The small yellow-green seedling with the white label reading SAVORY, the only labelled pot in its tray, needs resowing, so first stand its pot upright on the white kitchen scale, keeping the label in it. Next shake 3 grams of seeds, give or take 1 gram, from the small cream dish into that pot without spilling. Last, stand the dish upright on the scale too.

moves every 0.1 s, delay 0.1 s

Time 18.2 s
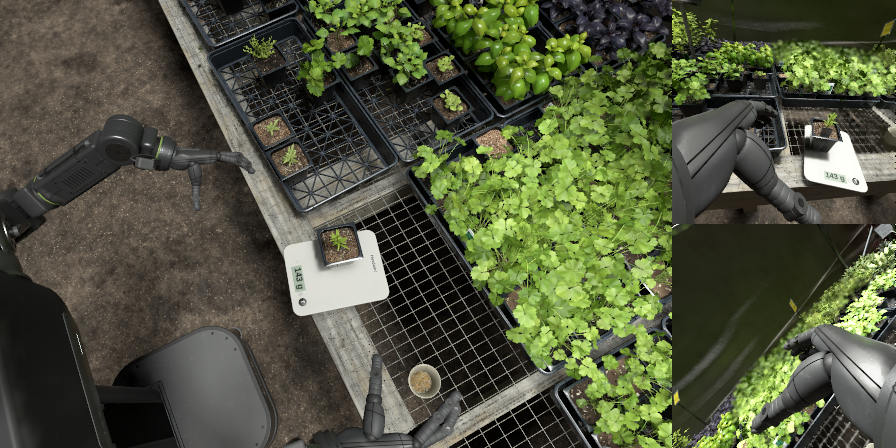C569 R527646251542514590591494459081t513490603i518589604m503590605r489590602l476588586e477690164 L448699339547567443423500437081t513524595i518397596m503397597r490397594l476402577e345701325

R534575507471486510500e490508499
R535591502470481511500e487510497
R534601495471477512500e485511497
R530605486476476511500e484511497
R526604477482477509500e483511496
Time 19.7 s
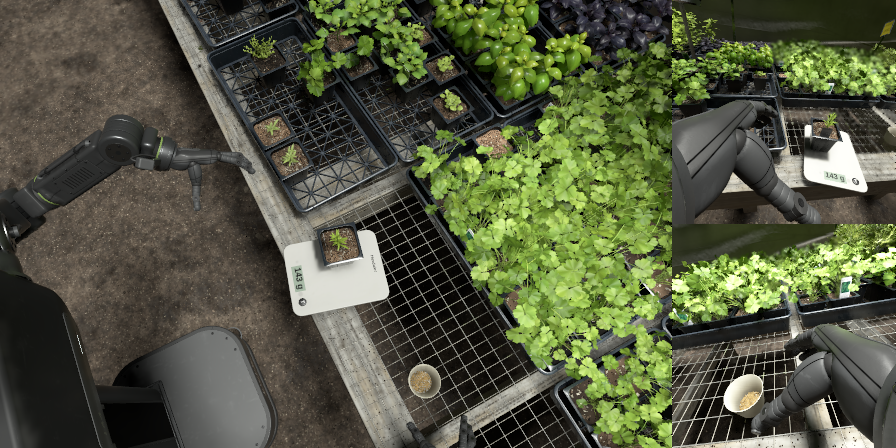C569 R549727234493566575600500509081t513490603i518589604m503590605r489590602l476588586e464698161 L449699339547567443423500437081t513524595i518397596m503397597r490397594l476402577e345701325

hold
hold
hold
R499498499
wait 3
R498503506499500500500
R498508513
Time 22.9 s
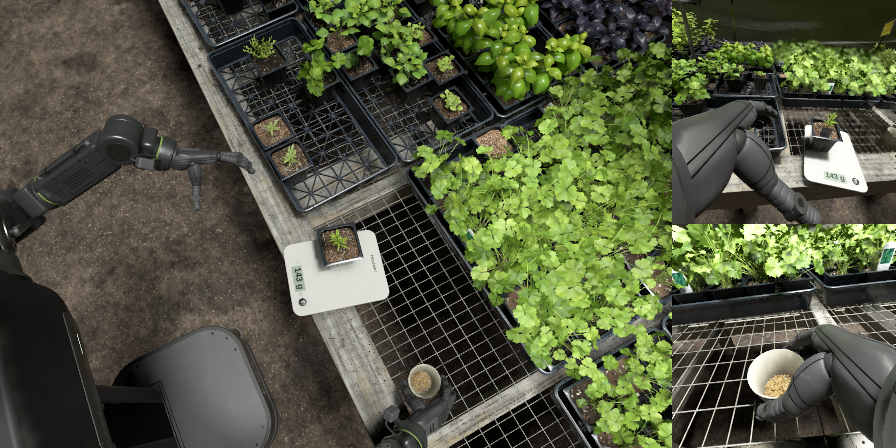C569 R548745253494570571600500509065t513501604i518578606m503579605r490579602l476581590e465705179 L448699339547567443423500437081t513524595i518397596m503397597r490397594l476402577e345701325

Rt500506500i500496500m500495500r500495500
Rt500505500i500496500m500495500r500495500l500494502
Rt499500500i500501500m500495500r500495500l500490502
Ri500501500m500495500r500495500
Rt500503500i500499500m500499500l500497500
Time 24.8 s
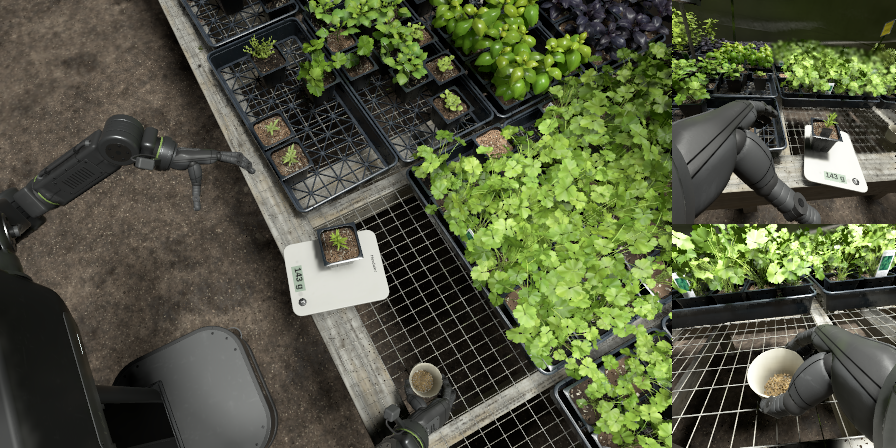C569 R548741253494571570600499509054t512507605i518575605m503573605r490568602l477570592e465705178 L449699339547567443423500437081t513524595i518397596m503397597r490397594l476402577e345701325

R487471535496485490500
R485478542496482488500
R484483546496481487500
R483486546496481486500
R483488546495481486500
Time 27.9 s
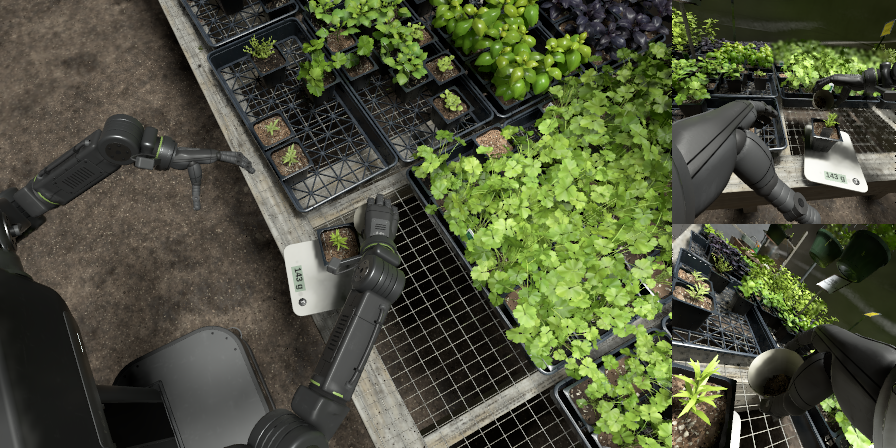C569 R520716331499592539514462591054t512507605i518575605m503573605r490568602l477570592e485685227 L448699340547567443423500437081t513524595i518397596m503397597r490397594l476402577e345701324

hold
hold
hold
R495499499501497494500
R491500499503494488500
R489501498505491483500
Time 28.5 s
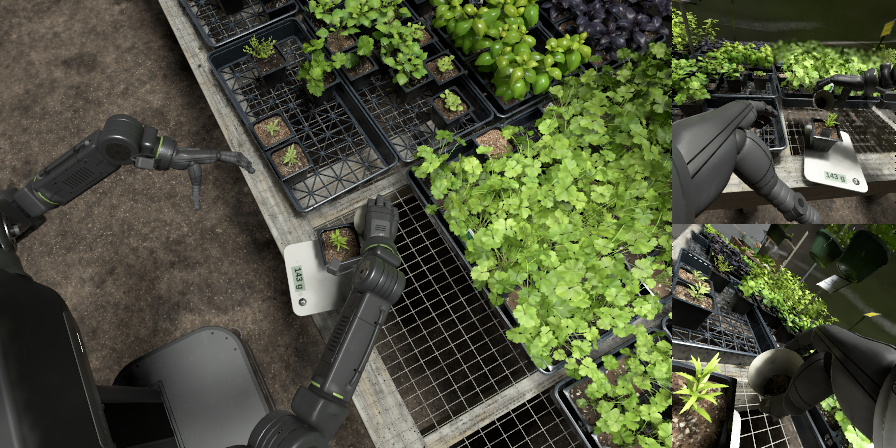C569 R519716331501592539512461591054t512507605i518575605m503573605r490568602l477570592e484686226 L448699340547567443423500437081t513524595i518397596m503397597r490397594l476402577e345701324

R489503498506490482500
R490503498507490482500
R491504497507490482500
R492504497508490482500
R492503497508491483500
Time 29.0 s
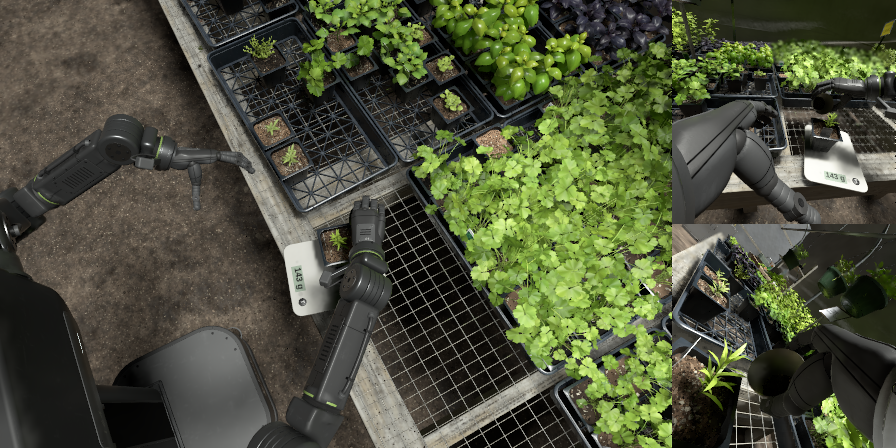C569 R516718331518586548489453588054t513507605i518575605m503573605r490568602l477570592e483690221 L448699340547567443423500437081t513524595i518397596m503397597r490397594l476402577e345701324

R492504496508491484500
R493503496508492485500t502516499i498490500m501495500
R493502496508492485500
R494499496509492486500
R495499496509492486500
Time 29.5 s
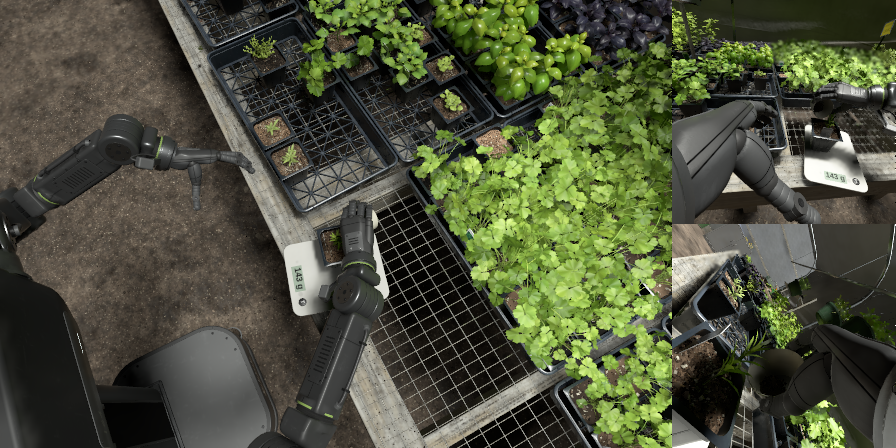C569 R514719330529574560467449579054t514507605i517575605m504573605r490568602l477570592e480694218 L448699340547567443423500437081t513524595i518397596m503397597r490397594l476402577e345701325

R495498497509492487500
R496499496508494488500
R496498497508496489500
R501498500506498491500t499515499i500490500
R502499502505499493500
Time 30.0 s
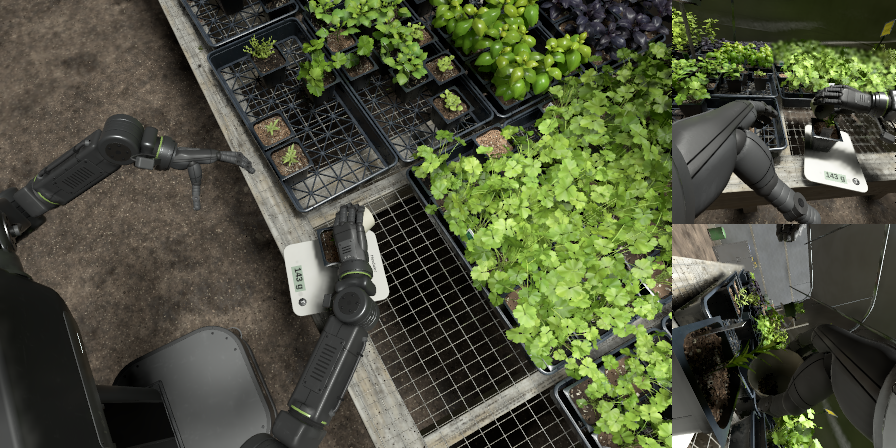C569 R512718329535561571451447569054t514507605i517575605m504573605r490568602l477570592e475699218 L448699340547567443423500437081t513524595i518397596m503397597r490397594l476402577e345701325

R495499495504500495500
R486500489503500496500
R495499495502500497500
R508499505
R504499502e503496505
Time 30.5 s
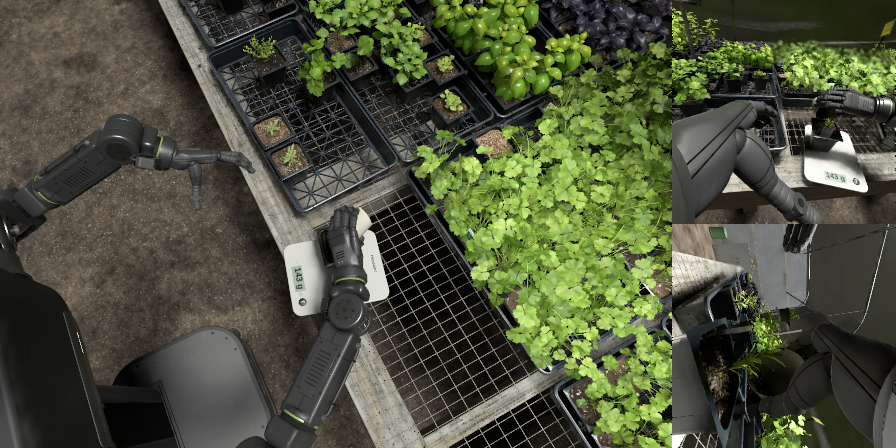C569 R511718328538555574448447567054t513507605i517574605m504573605r490568602l477570592e473700217 L448699339547567443423500437081t513524595i518397596m503397597r490397594l476402577e345701325

R490500493
R490499492
R498498497
R504498502
R504499503
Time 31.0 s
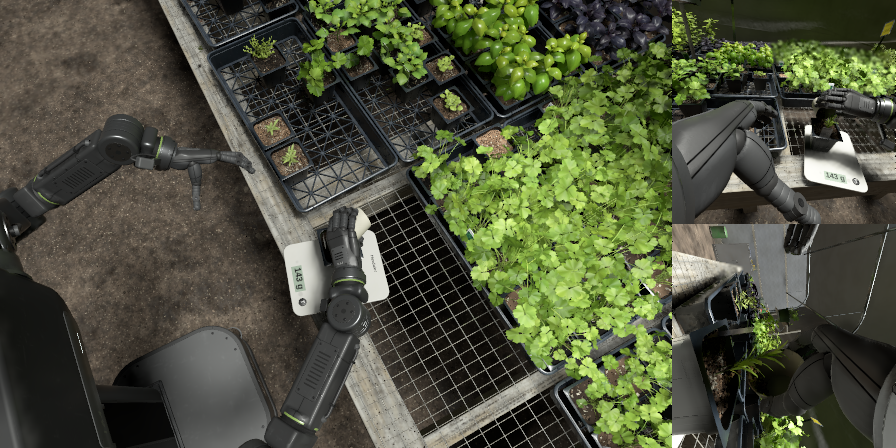C569 R511718328538555574447447567054t513507605i517574605m504573605r490568602l477570592e473700216 L448699339547567443423500437081t513524595i518397596m503397597r490397594l476402577e345700324

hold
hold
hold
hold
hold
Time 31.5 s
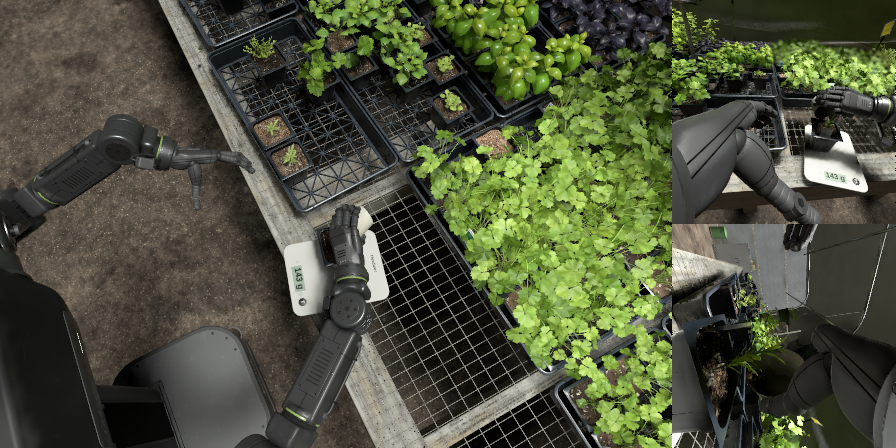C569 R511718329538555574447447566054t513507605i517574605m504573605r490568602l477570592e473700217 L448699340547567443423500437081t513524595i518397596m503397597r490397594l476402577e345700324

R504499502501500499500
R506499503501500498500
R497500496502500497500
R487499490502500497500
R495499495
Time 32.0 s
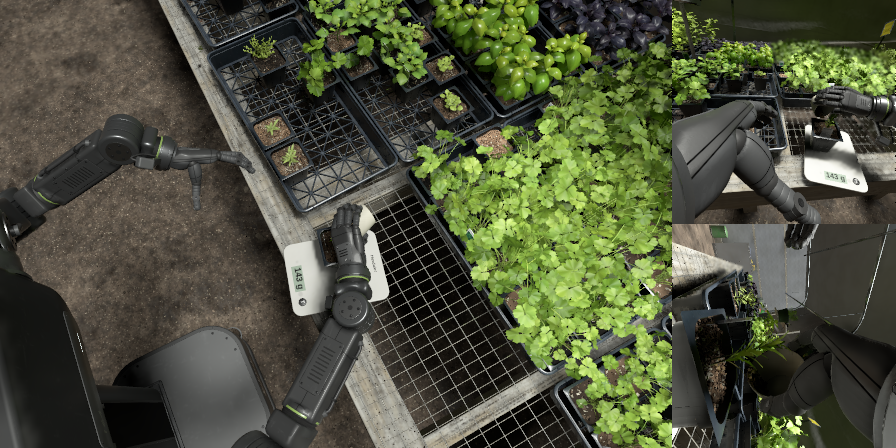C569 R511718329540553575446447566054t513507605i517574605m504573605r490568602l477570592e472701216 L448699340547567443423500437081t513524595i518397596m503397597r490397594l476402577e345700325

R508499504
R503499502
R491500493
R489500492
R498498498
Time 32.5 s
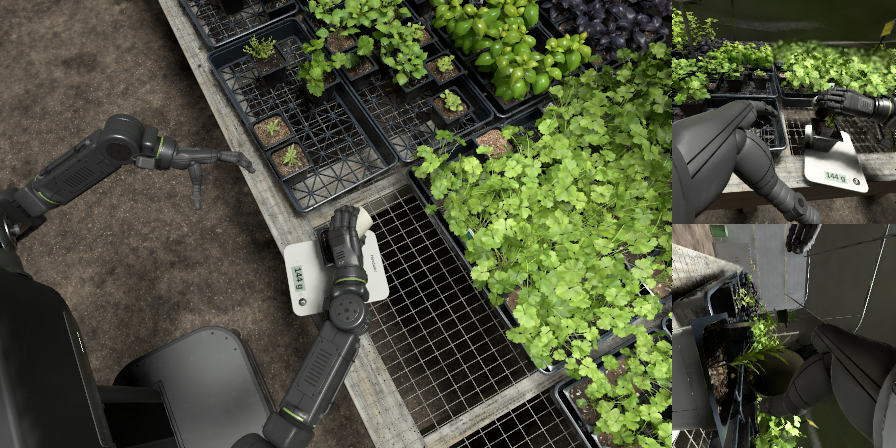C569 R510718328540552575446447565054t513507605i517574605m504573605r490568602l477570592e471702215 L448699340547567443423500437081t513524595i518397596m503397597r490397594l476402577e345700325

R504498502
R504499503
hold
hold
hold
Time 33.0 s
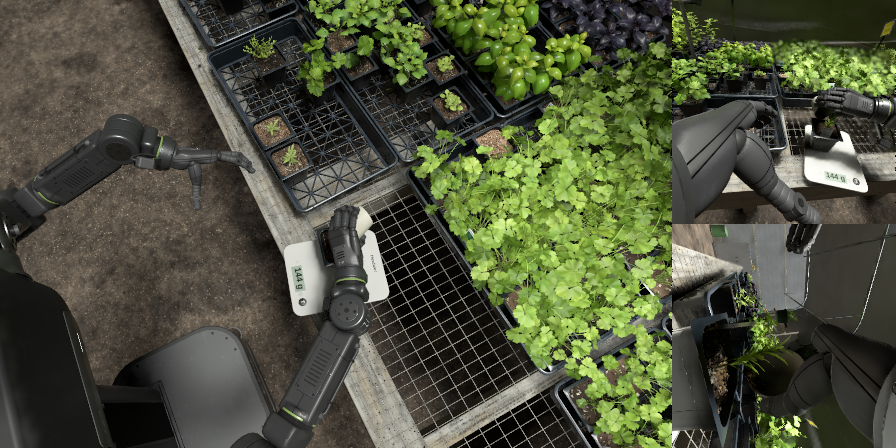C569 R511718329540552575446447565054t513507605i517574605m504573605r490568602l477570592e471701217 L448699340547567443423500437081t513524595i518397596m503397597r490397594l476402577e345700325

hold
Ri501490500m499495499
hold
R501499499
R504499501501500499500
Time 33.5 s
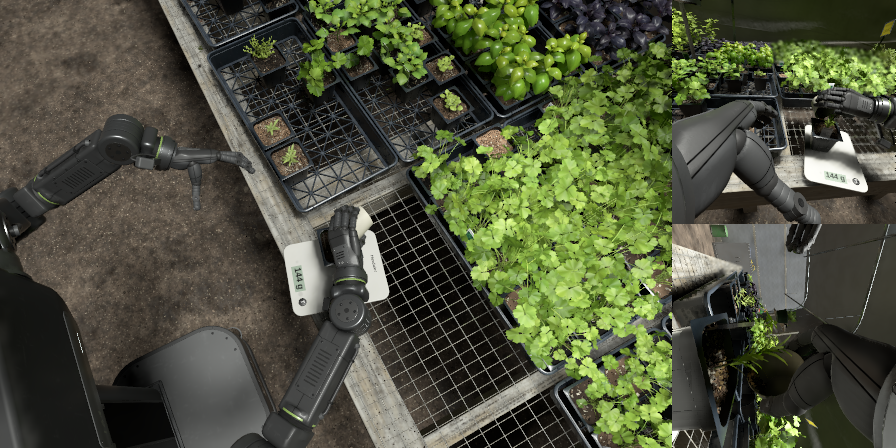C569 R511718329540552575446447565054t512507605i518574605m503572605r490568602l477570592e471701217 L448699340547567443423500437081t513524595i518397596m503397597r490397594l476402577e345700324

R505499502501499498500
R496499496502499497500
R487498490e497507485
R496499496
R508499505
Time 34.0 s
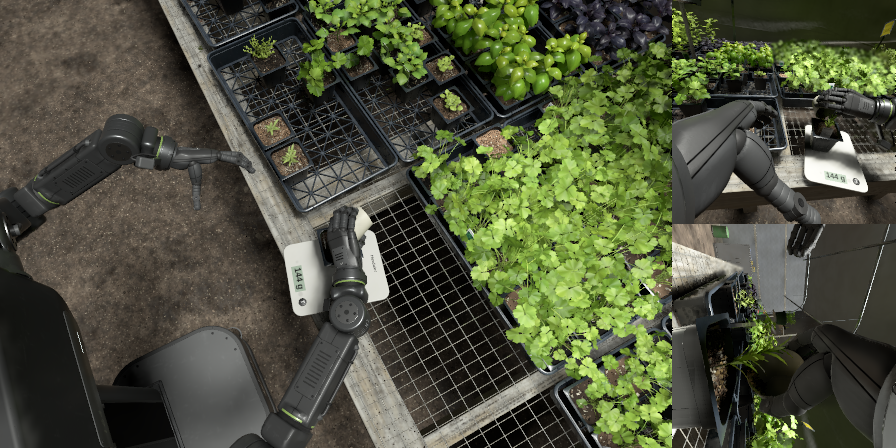C569 R510718328541550576444448564054t512507605i518574605m503572605r490568602l477570592e471702216 L448699340547567443423500437081t513524595i518397596m503397597r490397594l476402577e345701325

R504499502
R490500493
R490499492
R498498497
R504498502
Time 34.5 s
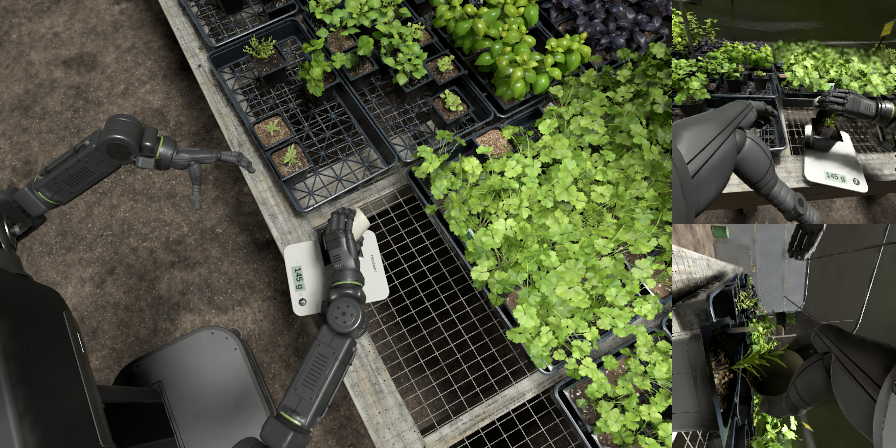C569 R510718328541550577444448564054t512507605i518574605m503572605r490568602l477570592e470703215 L448699339547567443423500437081t513524595i518397596m503397597r490397594l476402577e345701325

R504499503
hold
hold
hold
hold
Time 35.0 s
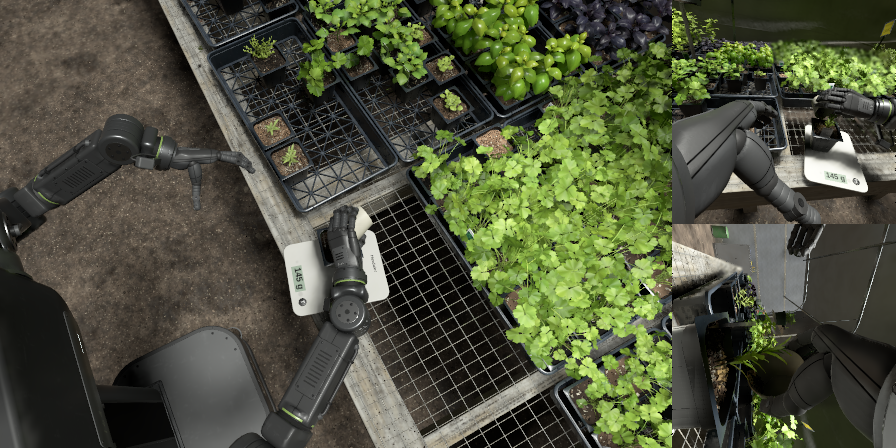C569 R511718329541550577444448564054t512507605i518574605m503572605r490568602l477570592e471702217 L448699340547567443423500437081t513524595i518397596m503397597r490397594l476402577e345701325

hold
Rt501516498i499490500m501495500
hold
hold
hold
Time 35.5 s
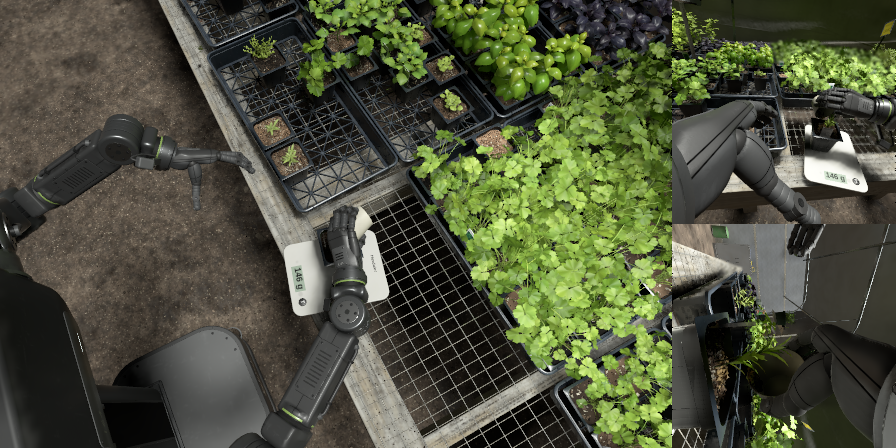C569 R511718329541550577444448564054t512507604i518574605m504573605r490568602l477570592e471702217 L448699340547567443423500437081t513524595i518397596m503397597r490397594l476402577e345701325

hold
hold
hold
hold
hold
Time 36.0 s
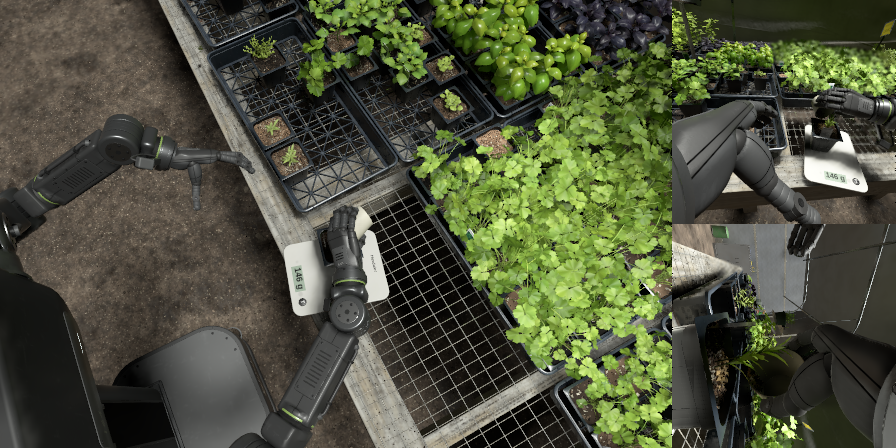C569 R511718329541550577444448564054t512507604i518574605m504573605r490568602l477570592e471702217 L448699340547567443423500437081t513524595i518397596m503397597r490397594l476402577e345701325

hold
hold
R501499499499501502500
R502499499497502504500
R503499500495503508500
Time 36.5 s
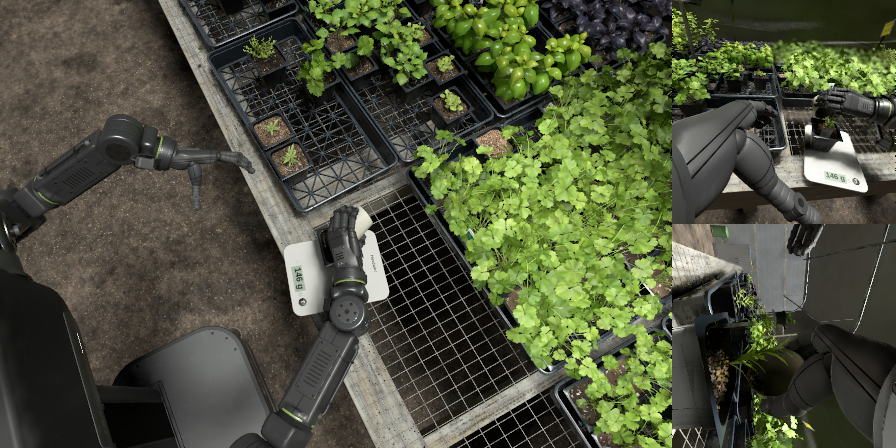C569 R511718329541551576445447565054t512507604i518574605m504573605r490568602l477570592e471702217 L448699340547567443423500437081t513524595i518397596m503397597r490397594l476402577e345701325

R503500501493504511500
R504500502491505515500e521484499
R505500502489506517500
R506499502489507519500
R507499502489508519500
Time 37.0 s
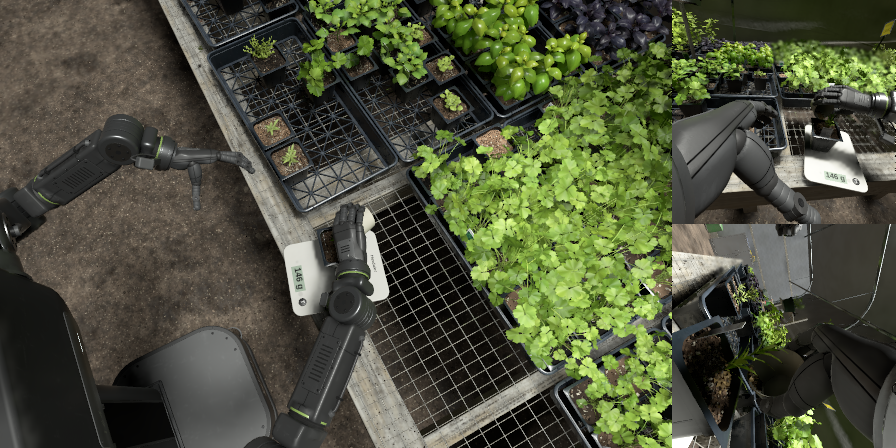C569 R513719330535566567459447574054t512507604i518574605m504573605r490568602l477570592e477697216 L448699340547567443423500437081t513524595i518397596m503397597r490397594l476402577e345701325

R507497502490509520500
R508496501490510520500
R508494500491510521500
R508494500491511521500
R508493500492511521500
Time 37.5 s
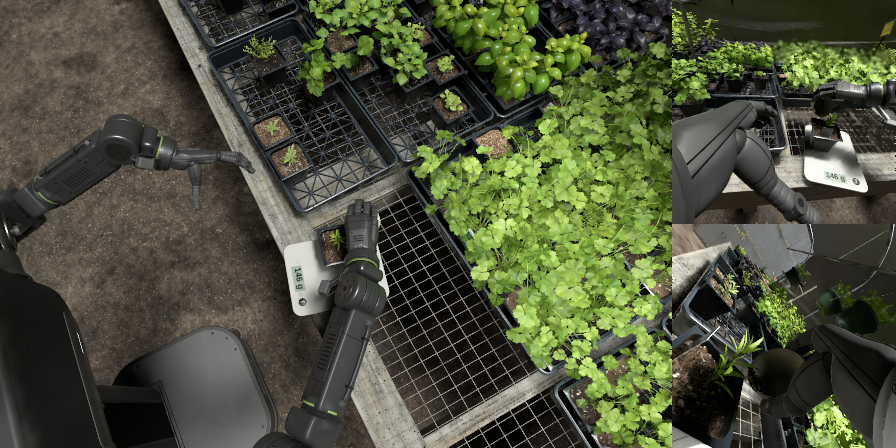C569 R516718330519584551486451586054t512507604i518574605m504573605r490568602l477570592e484689220 L448699340547567443423500437081t513524595i518397596m503397597r490397594l476402577e345701325

R508494499492511520500
R509495496494512520500
R510497492496513519500
R511499486498515519500
R512501481500516518500
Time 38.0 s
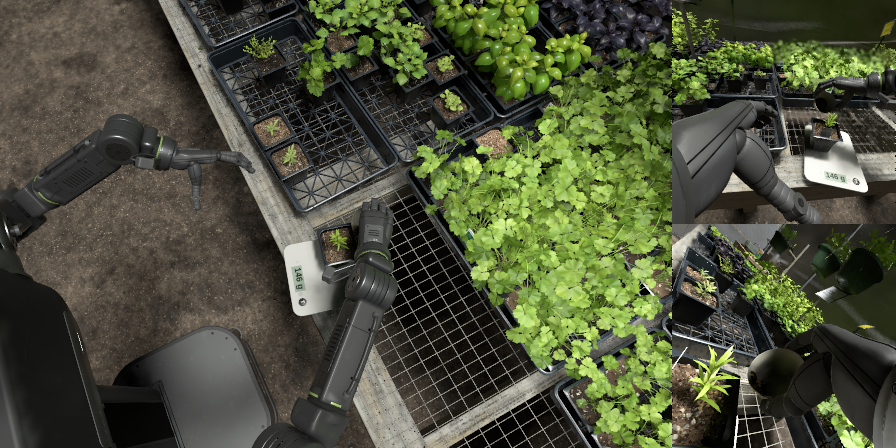C569 R519717328502591542515458590054t512507604i518574605m504573605r490568602l477570592e485687222 L448699340547567443423500437081t513524595i518397596m503397597r490397594l476402577e345701325

R512503477502517517500e500508481
R512504475504518516500e498510478
R511505474504519515500
R509506474504518515500
R507506474504518515500
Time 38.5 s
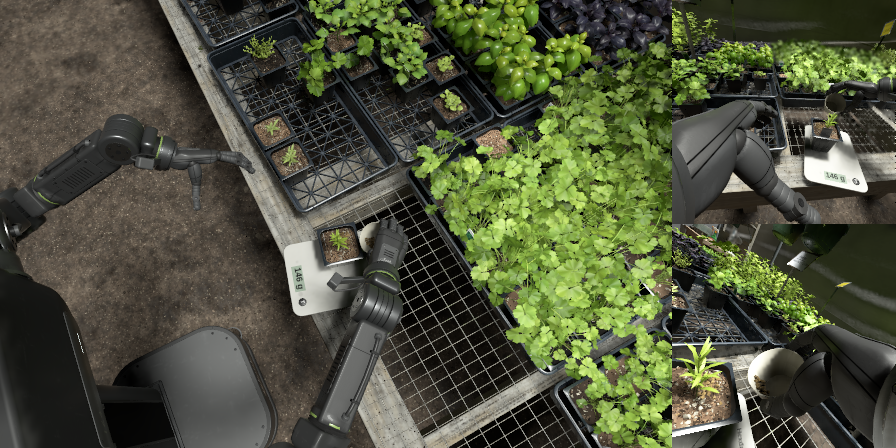C569 R524719320493589545543462582054t512507604i518574605m504573605r490568602l477570592e485690215 L448699340547567443423500437081t513524595i518397596m503397597r490397594l476402577e345701325

R503507475504518515500
R500507476504518515500
R496508478504518515500
R492509479504519515500
R488509480505519515500
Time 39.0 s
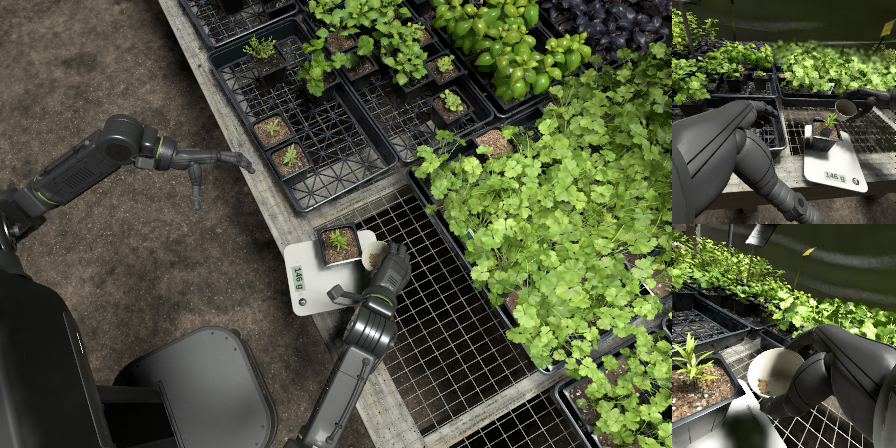C569 R524722310486583553572471563054t512507604i518574605m504573605r490568602l477570592e478699206 L448699340547567443423500437081t513524595i518397596m503397597r490397594l476402577e345700324

R484510481505519516500
R481510482504518516500
R478511483504518515500e469520492
R477512484504518515500t502516499e471517490
R477512485504518514500e471516491
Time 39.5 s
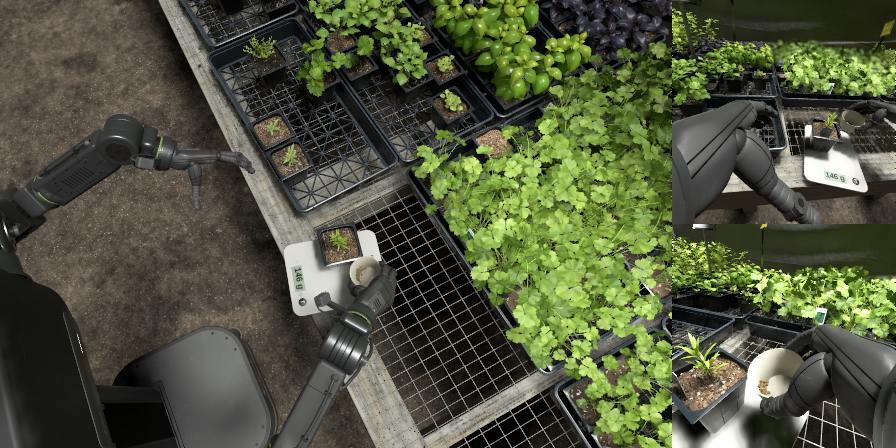C569 R516726303484577562590486541054t513507604i518574605m504573605r490568602l477570592e465708202 L448699340547567443423500437081t513524595i518397596m503397597r490397594l476402577e345701325

R478512487504516514500e474513492
R481518491503513511500e480509494
R485524496502510509500e488505495
R490527500e497501496
R494525503e500500499
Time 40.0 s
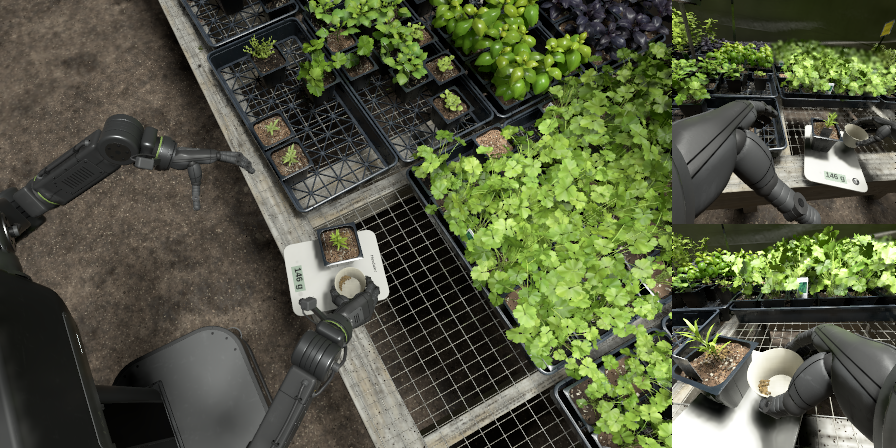C569 R509734301484572568597499523054t513507604i518574605m504573605r490568602l477570592e457712199 L448699340547567443423500437081t513524595i518397596m503397597r490397594l476402577e345701325

R498521502e500500501
R499517501e499501502
Re499501501
R499505499
hold
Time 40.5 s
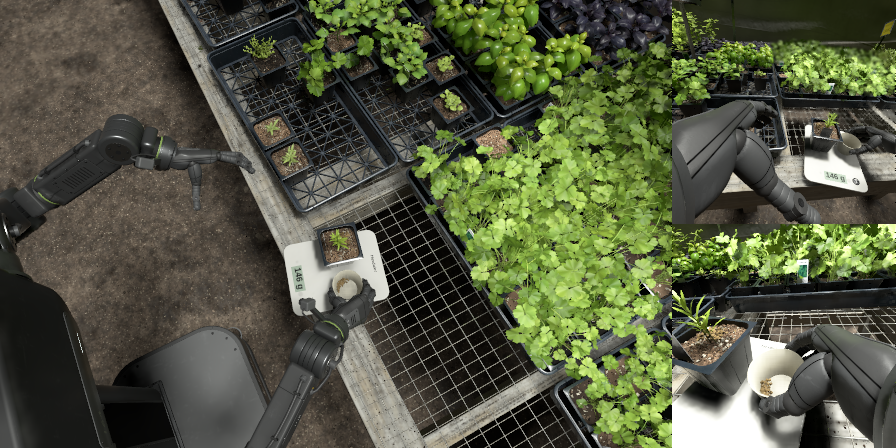C569 R509741301484571568597500523054t513507604i518574605m504573605r490568602l477570592e457712199 L448699340547567443423500437081t513524595i518397596m503397597r490397594l476402577e345701325

hold
hold
hold
hold
Rt500508500i500495500m500497500
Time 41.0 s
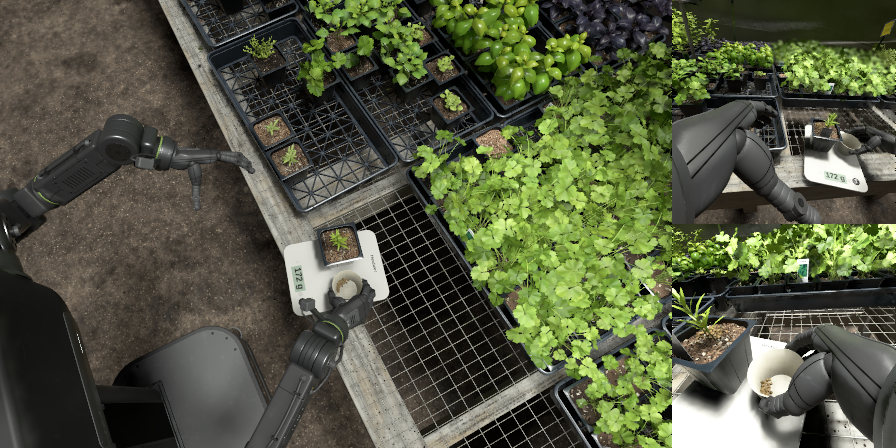C569 R508741301484572568597500523054t513507604i518574605m504573605r490568602l477570592e457712199 L448699340547567443423500437081t513524595i518397596m503397597r490397594l476402577e345701325

Rt499500500i500499500m500499500
Rt500499500i500501500m500501500r500501500l500501500
Rt500499500i500502500m500502500r500502500l500502500
Rt500499500i500503500m500503500r500503500l500502500
Rt500498500i500503500m500503500r500504500l501501500
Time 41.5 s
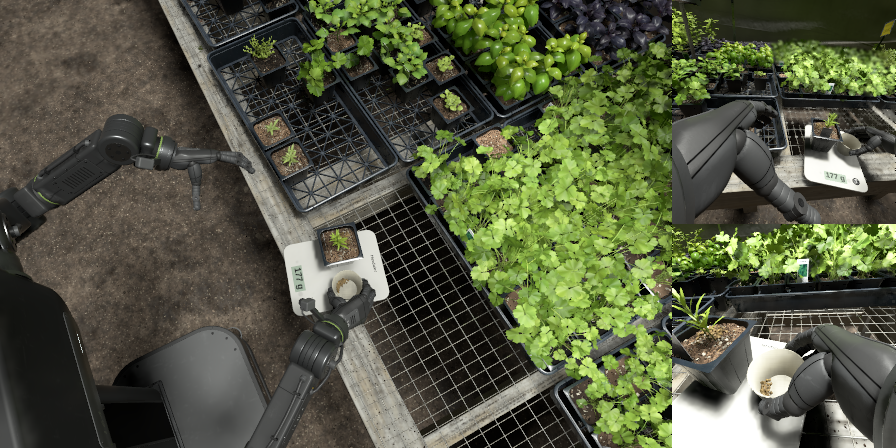C569 R508741301484572568597500523058t513504604i518576605m504574605r490569602l477571592e457712199 L448699340547567443423500437081t513524595i518397596m503397597r490397594l476402577e345701325

Rt500492500i500508500m500508500r500513500l500511497
Rt500488500i500510500m500512500r500516500l499514495
Rr500513500
Ri500502500
Rm500501500
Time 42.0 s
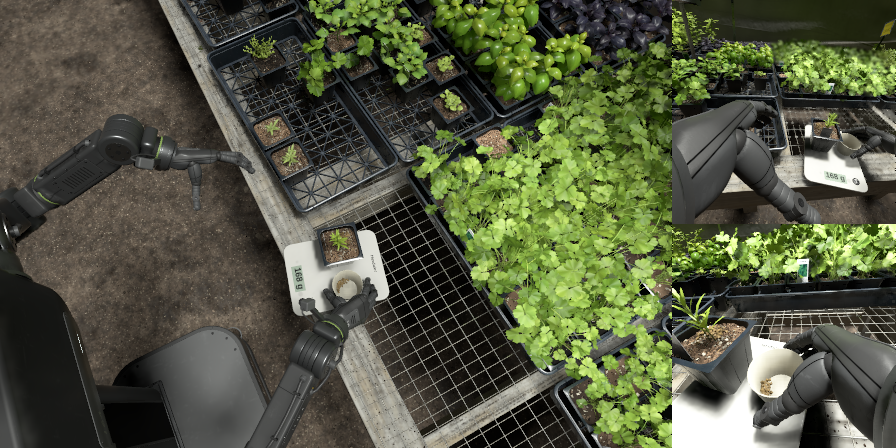C569 R509741301484572568597500523081t513492604i518587605m503587605r490587603l476585587e457712199 L448699340547567443423500437081t513524595i518397596m503397597r490397594l476402577e345701325

Rl501500500
hold
Rl500499501
Rl499500500
Rl499501500
hold
Rl500502499
R500496498
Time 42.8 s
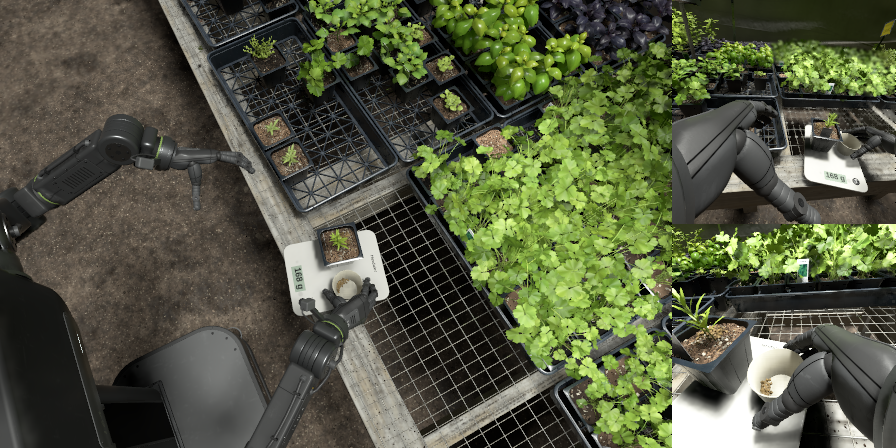C569 R508741301484572568597500523081t513492604i518587605m503587606r490587603l476586587e457712199 L448699340547567443423500437081t513524595i518397596m503397597r490397594l476402577e345701325

R501489495
R502481490501500500500
R502474485502500501500
R502468480503498501500
R502464474505497501500
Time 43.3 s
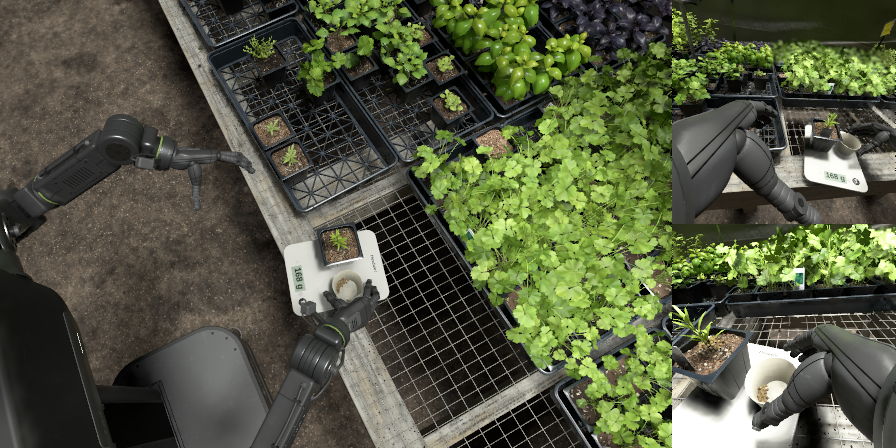C569 R509733298483570569597500523081t513492604i518587605m503587606r490587603l476586587e458712195 L448699340547567443423500437081t513524595i518397596m503397597r490397594l476402577e345701325

R502461469507495502500e516488461
R502460464510493503500
R502462463511493503500
R501465465510493503500
R500471471509494503500
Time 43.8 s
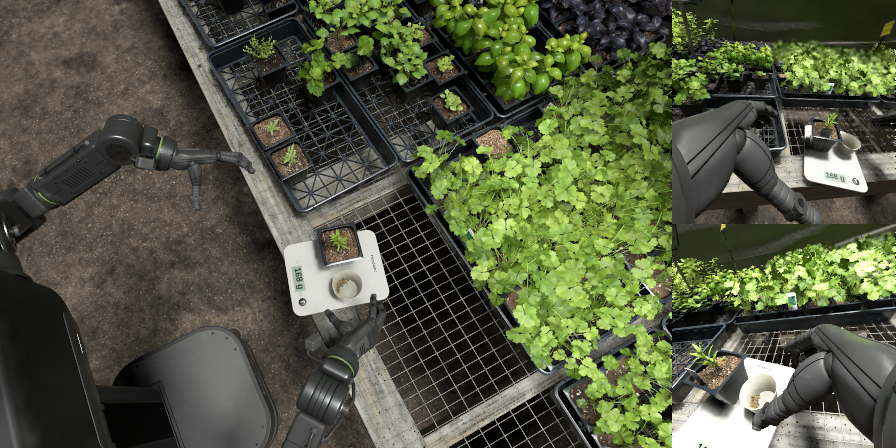C569 R510718284476561575595500531081t513492604i518587605m503587606r490587603l476586587e464706178 L448699339547567443423500437081t513524595i518397596m503397597r490397594l476402577e345701325

R500476477507495502500
R500483484505496502500
R500490490
R500495495
hold
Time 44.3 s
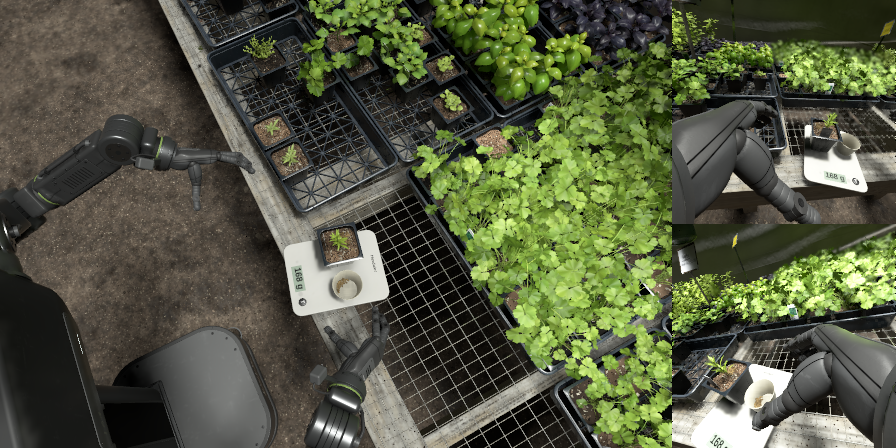C569 R510711278470555578594501535081t513492604i518587605m503587606r490587603l476586587e467701170 L448699339547567443423500437081t513524595i518397596m503397597r490397594l476402577e345701325

hold
hold
hold
hold
hold
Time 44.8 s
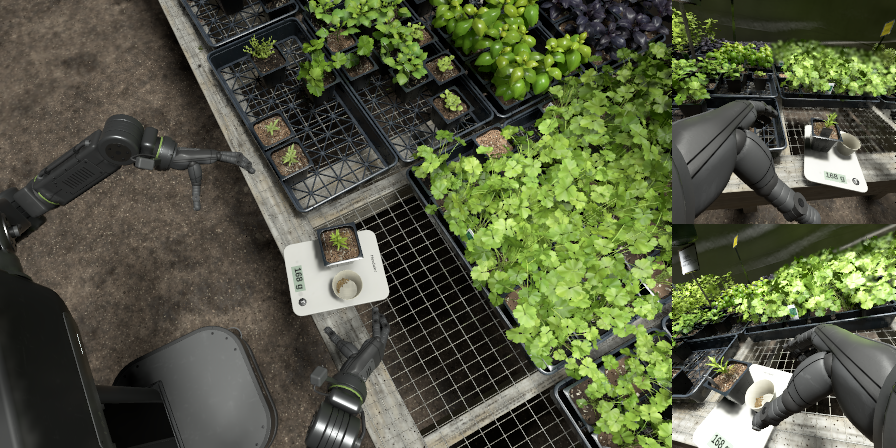C569 R510711278470555578593500536081t513492604i518587605m503587606r490587603l476586587e467701170 L448699339547567443423500437081t513524595i518397596m503397597r490397594l476402577e345701325

hold
hold
hold
hold
hold
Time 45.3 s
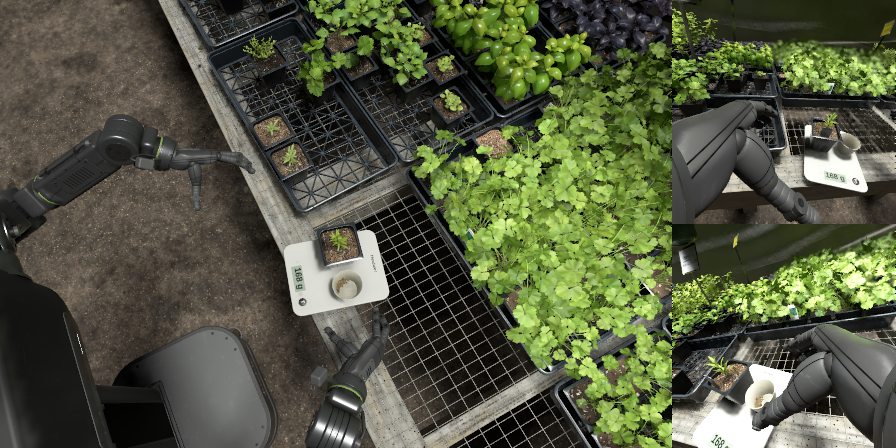C569 R510711278470555578593500536081t513492604i518587605m503587606r490587603l476586587e467701170 L448699339547567443423500437081t513524595i518397596m503397597r490397594l476402577e345701325

done
